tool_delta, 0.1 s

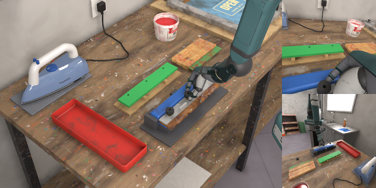R 156 874 958, -44 88 -15, -16 9 98, 13, tips 15 27 125, 15 66 126, 6 43 74. Base. Camera 955, -1 67 74, 100 1 0

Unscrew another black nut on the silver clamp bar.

R500501500501499500487t500506499i501494498m500500499 B500500500
